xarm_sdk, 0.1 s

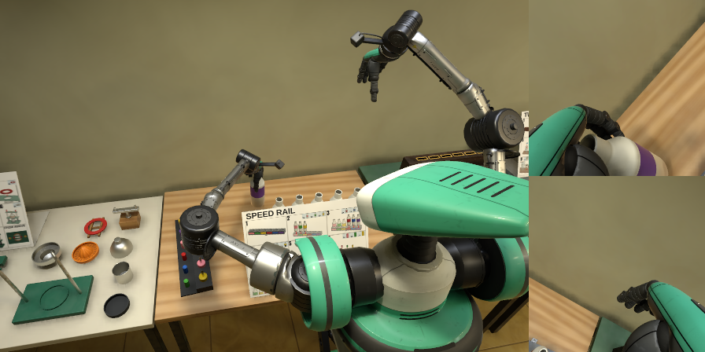R 497 -57 606, 0 0 -100, 100 -9 0, 96, tips 15 -12 123, 21 106 124, 4 106 125, -13 107 122, -28 104 102. L 605 255 183, 0 0 -100, -97 26 0, 48, tips 15 -14 124, 24 -77 125, 6 -78 125, -10 -41 57, -21 -41 52. Base. Camera -334 378 1049, 74 -12 -66, -16 -99 0
right.set_servo_cartesian([496.6, -57.4, 605.6, -179.8, 0.2, 85.0])
right.set_gripper_position(850)
right.move_thumb(14.9, -12.0, 123.1)
right.move_index(21.1, 105.6, 124.2)
right.move_middle(3.9, 106.3, 125.3)
right.move_ring(-12.5, 106.7, 121.6)
right.move_little(-28.1, 104.4, 102.2)
left.set_servo_cartesian([604.7, 254.7, 183.3, 179.8, 0.2, -104.8])
left.set_gripper_position(425)
left.move_thumb(15.0, -14.3, 124.3)
left.move_index(24.3, -77.0, 125.2)
left.move_middle(5.6, -77.6, 125.3)
left.move_ring(-9.6, -41.0, 57.3)
left.move_little(-21.4, -40.9, 52.1)
base.move(0.0, 0.0, 0.0)

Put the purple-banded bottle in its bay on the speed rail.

right.set_servo_cartesian([496.3, -57.6, 605.9, -179.8, 0.1, 85.0])
left.set_servo_cartesian([622.3, 210.0, 207.9, 179.8, 0.1, -107.3])
left.set_gripper_position(292)
left.move_thumb(16.3, -39.3, 119.3)
left.move_index(23.0, -64.6, 123.2)
left.move_middle(5.5, -64.1, 122.0)
left.move_ring(-10.4, -41.7, 55.9)
left.move_little(-21.1, -40.7, 52.2)
base.move(0.0, -0.1, 0.0)
